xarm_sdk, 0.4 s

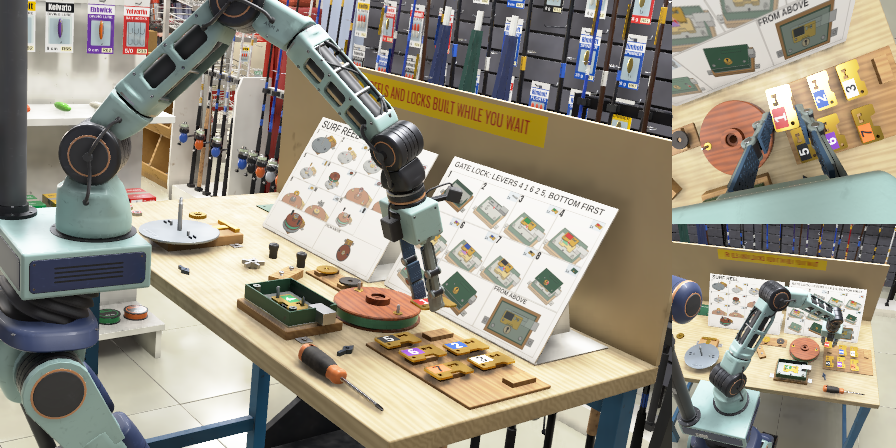R 503 -366 947, 35 -1 -94, -3 -100 0, 41. Base. Camera -475 -1557 1480, 53 81 -27, 85 -52 9
arm.set_servo_cartesian([502.6, -365.9, 946.9, -179.9, -20.4, -1.7])
arm.set_gripper_position(251)
base.move(0.0, 0.0, 0.0)

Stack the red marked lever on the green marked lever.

arm.set_servo_cartesian([453.0, -311.9, 953.8, -179.5, -16.2, -25.8])
arm.set_gripper_position(178)
base.move(-0.1, 0.1, 0.0)
